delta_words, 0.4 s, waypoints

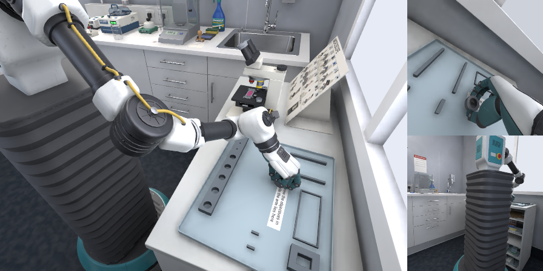R 228 541 412, 0 100 0, 81 0 -59, 28, tips 15 25 124, 24 69 125, 6 68 125, -10 41 65, -22 39 59. Base. Camera 1382, -2 65 76, 100 3 0

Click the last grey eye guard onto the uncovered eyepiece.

R right 2 up 24 away 5 tipaway 0 close 15t502526492i498486496m500489496r500500496l501501496 B500500500
